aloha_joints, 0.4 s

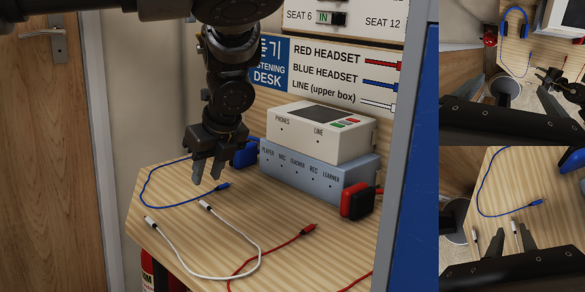R joints 98 28 -123 96 -39 13 70, 546 -142 795, 0 39 -92, 100 -1 0, 32. L joints 129 -9 -125 62 -74 52 156, 582 28 1084, 0 0 -100, 0 -100 0, 110. Torso joints 653. Camera 122 -839 1166, 51 78 -36, 84 -55 0
[2.244, -0.153, -2.180, 1.074, -1.292, 0.914, 2.715, 1.00, 1.714, 0.494, -2.142, 1.679, -0.683, 0.221, 1.229, 0.29, 0.653]

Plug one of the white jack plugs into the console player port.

[2.238, -0.150, -2.175, 1.079, -1.290, 0.905, 2.721, 1.00, 1.642, 0.468, -2.179, 1.618, -0.626, 0.201, 1.182, 0.29, 0.655]
